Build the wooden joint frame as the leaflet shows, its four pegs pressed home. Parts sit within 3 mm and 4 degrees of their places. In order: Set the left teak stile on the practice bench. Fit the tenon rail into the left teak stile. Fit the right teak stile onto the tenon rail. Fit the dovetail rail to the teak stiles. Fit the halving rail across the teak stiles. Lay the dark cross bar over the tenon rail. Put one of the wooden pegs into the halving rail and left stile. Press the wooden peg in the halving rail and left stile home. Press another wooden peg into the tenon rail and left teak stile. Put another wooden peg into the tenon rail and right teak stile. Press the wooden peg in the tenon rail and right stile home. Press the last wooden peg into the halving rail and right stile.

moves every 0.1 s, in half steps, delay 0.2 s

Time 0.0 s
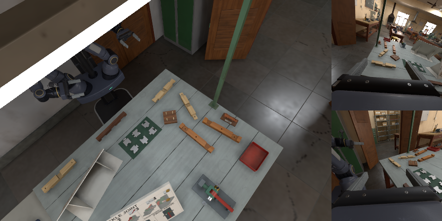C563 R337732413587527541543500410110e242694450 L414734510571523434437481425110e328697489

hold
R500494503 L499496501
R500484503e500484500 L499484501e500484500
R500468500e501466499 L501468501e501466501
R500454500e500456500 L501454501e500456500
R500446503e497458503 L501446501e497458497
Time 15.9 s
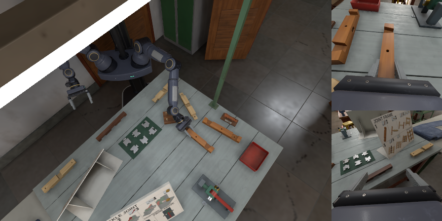C563 R333755389531557424407500462110e284675490 L519809355557563448433500426040e487736455

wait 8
L498484501
L498468501
L492440506498502500500
L482424514498508500500
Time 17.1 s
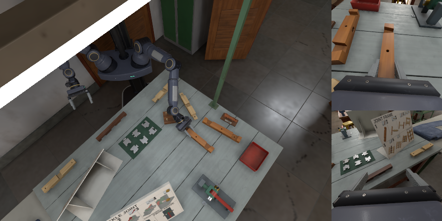C563 R333755389531557424407500462110e284675490 L519809355557564448433500426040e487735455

L460422532498518500500e523432544
L435438551500528500500e527428560
L418452561500534500500
L413460564500536500500
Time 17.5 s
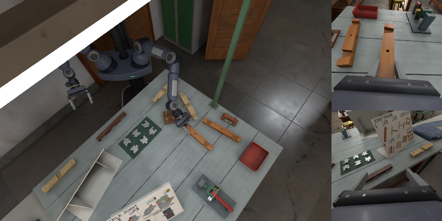C563 R333755389531557424407500462110e284675490 L515796358554563444428500430040e490724461

L411466566500538500500
L410466568500538500500
L410466567500538500500
L410464567500538500500
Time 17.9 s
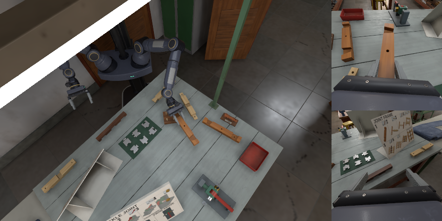C563 R333755389531557424407500462110e284675489 L498787371538563432413500450040e494710475

L410466567500538500500
L410464569500538500500
L410464567500538500500
L410464567500538500500
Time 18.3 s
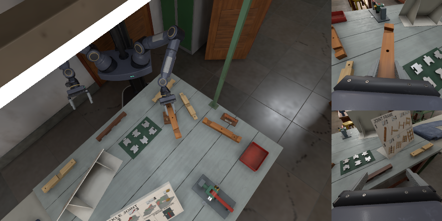C563 R333755389531557424407500462110e284675489 L480780384519563425403500475040e494698488

L415468566498536500500
L422470560498532500500
L445478543500524502500
L465486527500516502500
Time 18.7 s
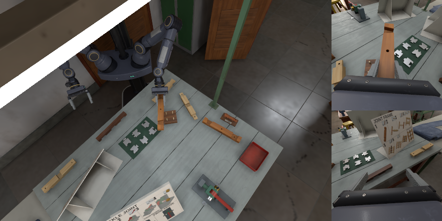C563 R333755389531557424407500462110e284675489 L462773398499563422400500501040e490688500

L482492514
hold
hold
hold
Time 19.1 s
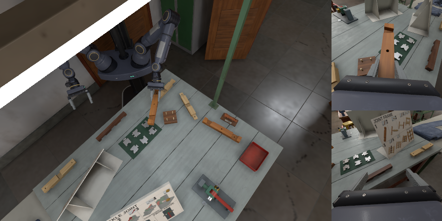C563 R333755389531557424407500462110e284675489 L454770405489563423401500514040e487684505

B497501500
B487503500
B474507500
B460511500
B449514500
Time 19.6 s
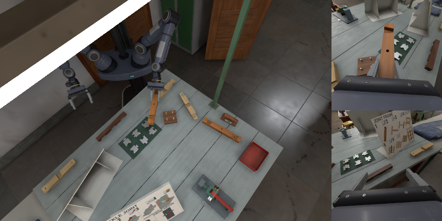C563 R333755390531558424407500462110e284675491 L454771406489563423401500514040e487684507

B442515500
B440515500
B438516500
B443515500
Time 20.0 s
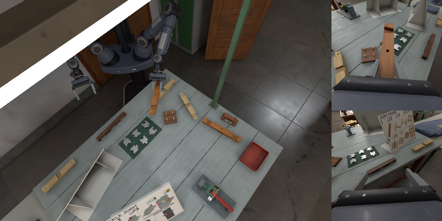C563 R336755412531557424407500462110e287675511 L457770427489563423401500514040e490684527

B450513500
B460510500
B472507500
B486504500
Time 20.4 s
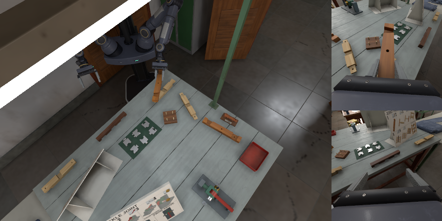C563 R339755436531557424407500462110e290675535 L460770451489563423401500513040e493684551

B495505500
B497510500
B495519500
B492528500
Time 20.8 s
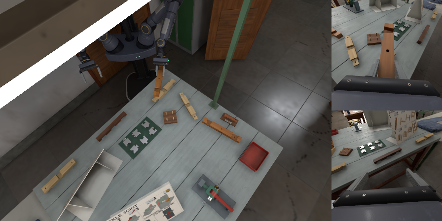C563 R340755444531557424407500462110e292675543 L461770459489563423401500513040e495684559

B489536500
B486544500
B484550501
B482557501
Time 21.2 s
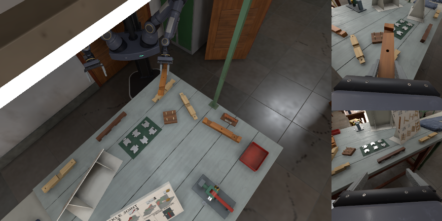C563 R350755448531557424407500462110e302675548 L471770463490563423401500513040e505684563

B481561500
B480566500
B479568500
B478570500
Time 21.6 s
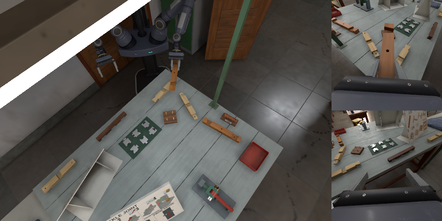C563 R372755458531557424407500462110e323675557 L493770473490563423401500513040e526684573

B478571500
B478570500
B479567500
B479566500
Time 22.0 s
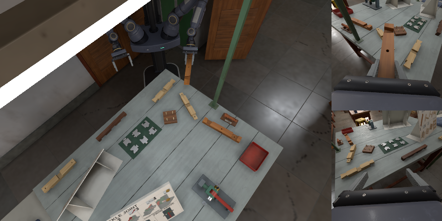C563 R400755470531557424407500462110e351675570 L521770485490563423401500513040e554684586

B481560500
B483555500
B485549500
B487543500
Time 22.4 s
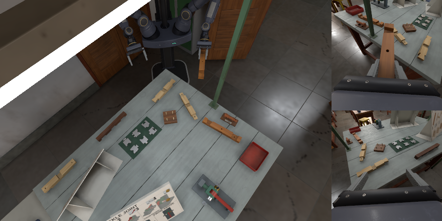C563 R426755482531557424407500462110e376675581 L547770497489563423401500513040e579684597

B489534500
B492526500
B495516501
B498509500
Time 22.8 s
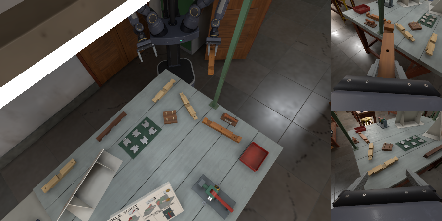C563 R443755489531557424407500462110e394675589 L564770505489563423401500513040e597684605

B502507500
B509513500
B517525500
B525536500
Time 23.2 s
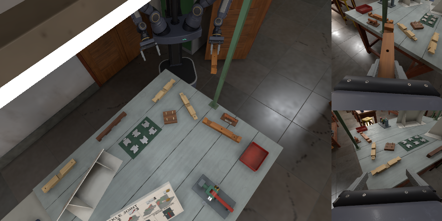C563 R447755491531557424407500462110e399675591 L568770507490563423401500513040e602684607

B530545500
B533550500
B536554499
B536553499
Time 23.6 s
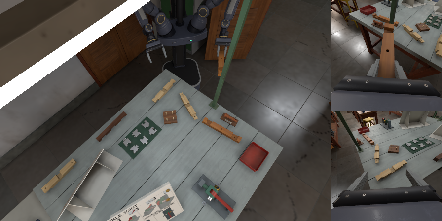C563 R462755484531557424408500462110e413675583 L583770499490563423401500513040e616684599

B533548500
B529543500
B522534500
B515524499
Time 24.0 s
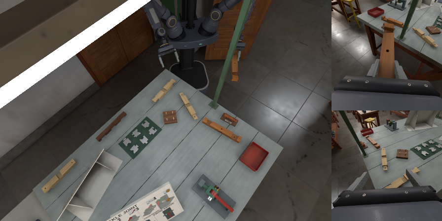C563 R486755472531557424407500462110e436675572 L607770487489563423401500513040e639684587

B508512500
B505505498
B509505494
B517510487
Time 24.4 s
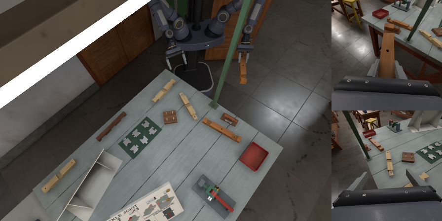C563 R497755466530557424407499462110e448675567 L618770482489563423401500514040e651684582

B525515481
B532520475
B540524470
B546527466
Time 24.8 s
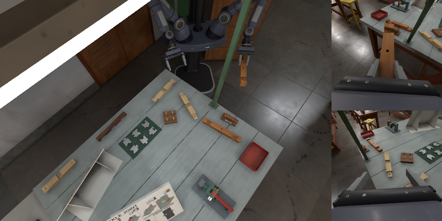C563 R496755463528557423406500465110e451675564 L618770474487563423401500517040e655684572

B551529463
B555532459
B559534456
B562537453
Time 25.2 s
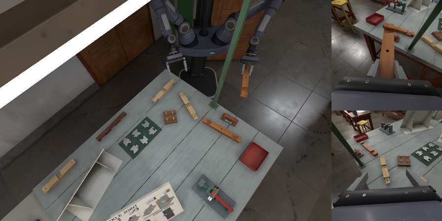C563 R496755450521557421403500474110e460675555 L618770450480563425403500526040e664684545

B564537453
B563537453
B563536453
B560535455
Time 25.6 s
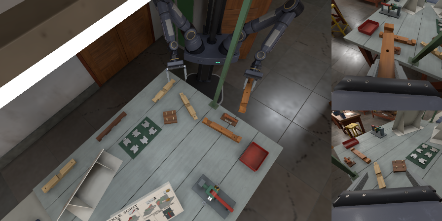C563 R494755433510557419401500487110e472675543 L615770417470563428408500538040e673684505

B558533457
B555532459
B549529463
B544526467
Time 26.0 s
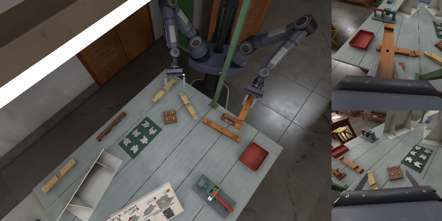C563 R489755417499557418400500501110e482675528 L607770385461563433414500550040e676684465

B538523472
B531519477
B522514483
B515509488
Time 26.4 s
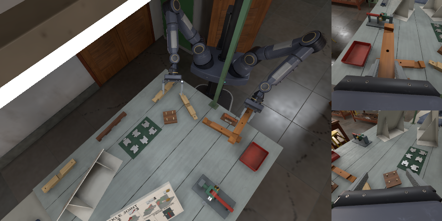C563 R485755406491557419401500510110e489675517 L598770362454563437419500559040e675684435

B507504495
hold
hold
hold
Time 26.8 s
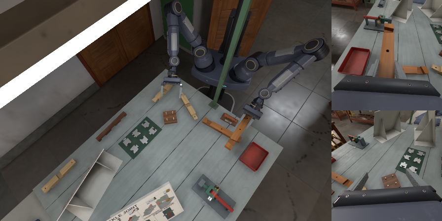C563 R483755401488557419401500514110e491675513 L595770354452563439421500562040e674684424

hold
R509510503500496500460
R521524508500490500460
R538548515502482499460
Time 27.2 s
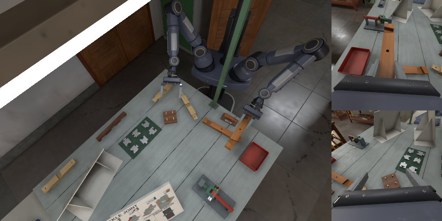C563 R482755402488557419401500514110e490675513 L595770354452563439421500561040e674684424

R554566519504474501500
R566582524504466501500
R571588526504464501467
R576594529504462501500
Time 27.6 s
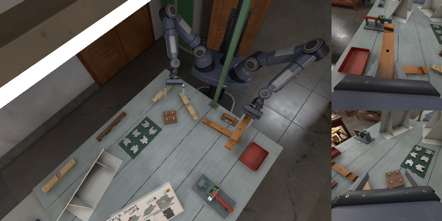C563 R490764404498559419400499502099e481683513 L595770354452563439421500561040e674684424

R573588528504464501500
R571586526504464501500
R564578524504468501500
R546556519504476499500
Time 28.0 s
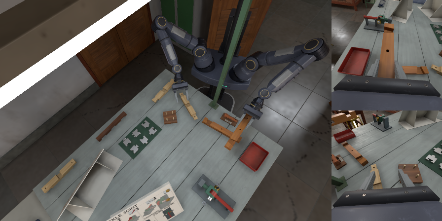C563 R504783409518561423403499476066e465700510 L595770354452563439421500561040e674684424

R529536514504484499500
R512514507
hold
R502500501500500500500
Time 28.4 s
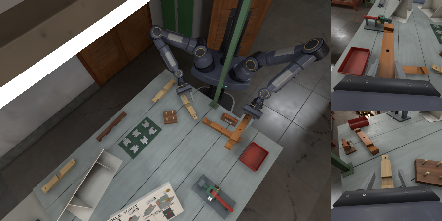C563 R514796412532563429409500459066e459712505 L595770354452563439421500561040e674684424

hold
hold
hold
hold
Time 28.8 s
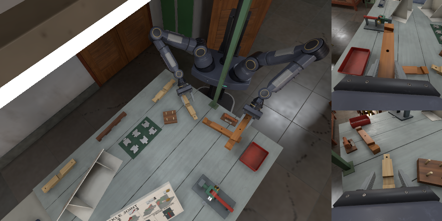C563 R515796412533563429409500458066e459713504 L595770354452563439421500561040e674684424

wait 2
R503504495
R507512488
R513524473
R516532464
R515540466
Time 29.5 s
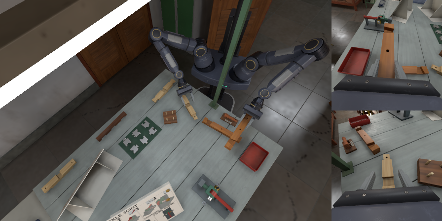C563 R516798411533563430409500458066e458714502 L595770354452563439421500561040e674684424

R511542476
R507536488
R506524492
R501512498
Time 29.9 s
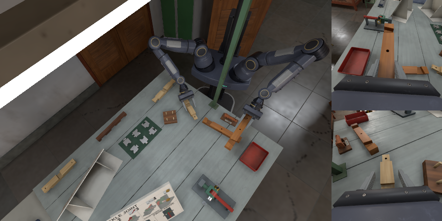C563 R518806404533563430409500458066e455724493 L595770354452563439421500561040e674684424

hold
hold
R501498502500500500460
R501498502500500500460
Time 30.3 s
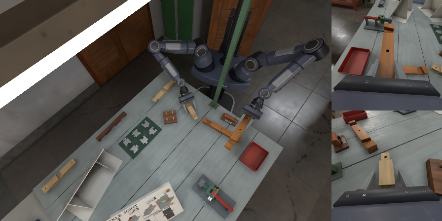C563 R519809403533563429409500458066e455728491 L595770354452563439421500561040e674684424

R501498502500500500460
hold
R502500501500500500460
R501500502500500500460
hold
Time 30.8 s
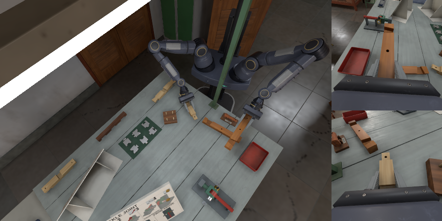C563 R519809403533563430409500458040e455728491 L595770354452563439421500561040e674684424

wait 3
R501486502 L496500499
R500470500 L489504493500502500500
R501444489500498500500 L478510484498504501500
R499424477 L468514476498504501500
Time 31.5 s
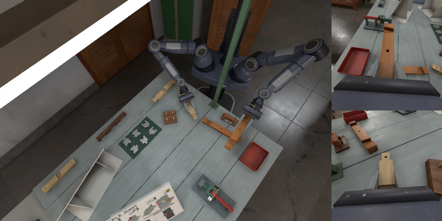C563 R519808403533563430409500458040e455727491 L594771354452563439421500561040e674685424

R493414456501496502500 L455520470498506501500
R488412441499494502500 L447524462500508500500
R484412436498492501500 L443528459500508500500
R481410437499494498500 L439528458498508501500
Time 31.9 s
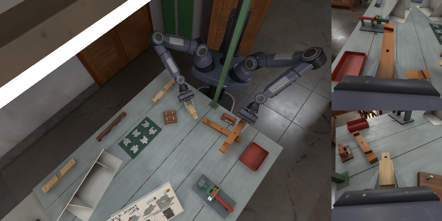C563 R518793396534564431410500456040e461710489 L586775348450563441424500565040e671690415

R480406435500494500500 L439528458498508501500
R481410432500494500500e563438472 L438528456499508502500
R483426424498494501500 L441526457501508502500
R484448415498492501500 L439526458500508500500
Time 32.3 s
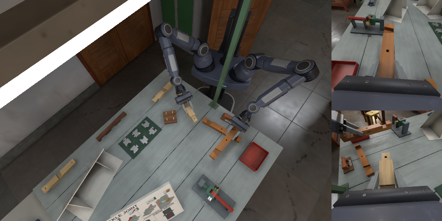C563 R514774382537563432412500452040e475690483 L573781339447563444428500569040e663698401

R490486407500492500500 L441526457498506501500
R496526405500492500500 L439528458498506501500
R502558411500494500500 L441528457498508501500
R506574423498494501500 L438526456498508501500
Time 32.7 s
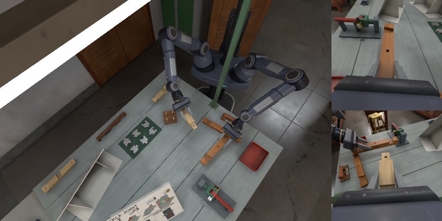C563 R511767364541563434415500447040e482688472 L561788329444563447431500573040e651704392

R507584429498496501500 L440528456500508500500
R509588433498496501500 L441528457500508500500
R507588433500496500500 L443526459498508501500
R507584433500496500500 L451530463498506501500
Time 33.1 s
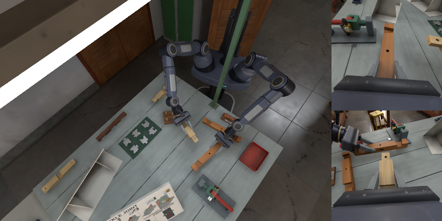C563 R512782347544563436418500443040e481703454 L548795320440563451436500577040e635708387

R504578438499496502500 L463536474
R503570449499496502500 L476540484498502501500
R500558473 L494536494
R503548491 L502532499
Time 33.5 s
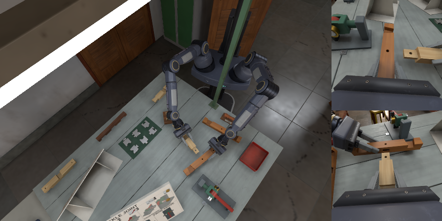C563 R513799333547563438420500440040e485721440 L538802313439563453439500579040e617713385

R505532494 L501524504
R510520491 L501518502
L501508502501500502500
R504500499
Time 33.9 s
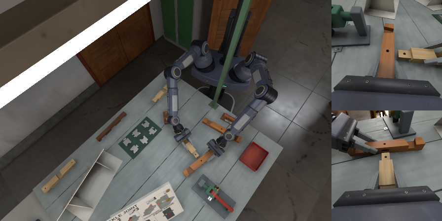C563 R514808330547563438420499440040e487731435 L537809313438563453439501580040e618721382

hold
hold
hold
hold
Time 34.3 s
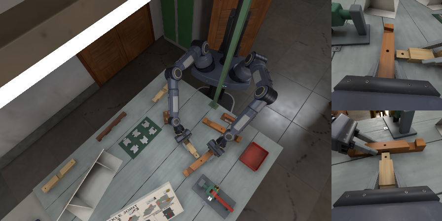C563 R514809329547563438420499440040e488733434 L537809312438563453439500580040e618722382

hold
hold
hold
hold
R506500498502500499500
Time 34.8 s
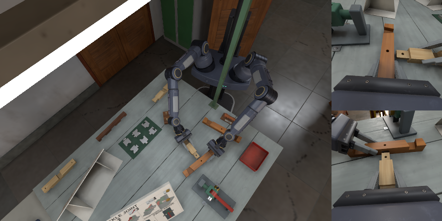C563 R514809329547563438420499440040e488733434 L537809312438563453439500580040e618723382

R508500493
hold
R502500499500500500500
hold
hold
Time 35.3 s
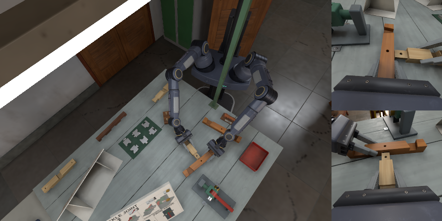C563 R515809328547563438420500440040e490733433 L537809312438563453439500580040e618723382

R504500499
R507500496
R508500493
R508500493
hold
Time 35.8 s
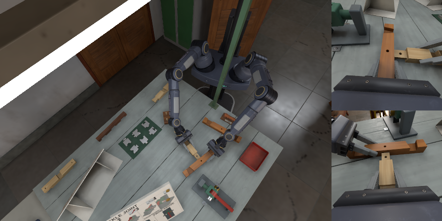C563 R516809327547563438420500440040e490734433 L537809312438563453439500580040e618723382

hold
hold
R507500496
R512500490
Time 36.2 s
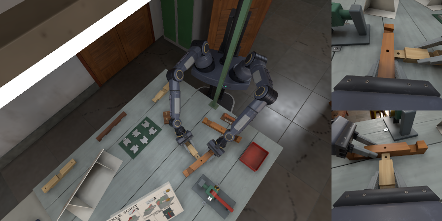C563 R516809326547563438420500440040e491734432 L537809312438562453439500580040e618723382

R516500485
R518500482
R518500482
R516500483
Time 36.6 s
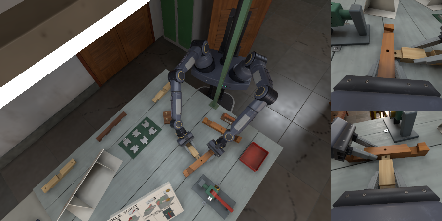C563 R519809324547563438420500440040e493736430 L537809312438562453439500580040e618723382

R514500485
R513500488
hold
hold
